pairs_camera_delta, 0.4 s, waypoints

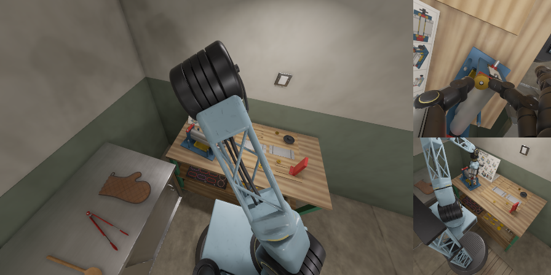R 80 -30 939, 0 62 79, 0 79 -62, 23, tips 0 -25 176, 30 99 175, 0 21 178, -30 95 176. Base. Head 17 52. Camera 1775, 1 -62 -79

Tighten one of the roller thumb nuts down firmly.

position x=+0 y=-1 z=-2 rotation rx=+0.0 ry=-2.3 rz=-3.1 grip=+1 thumb thumb_x=+0 thumb_y=-1 thumb_z=+0 index index_x=+0 index_y=+0 index_z=+0 middle middle_x=+0 middle_y=+1 middle_z=+0 ring ring_x=+0 ring_y=+0 ring_z=+0 | base forward=+0 left=+0 turn_left=+0.0 | head pan=-0.1 tilt=+0.0
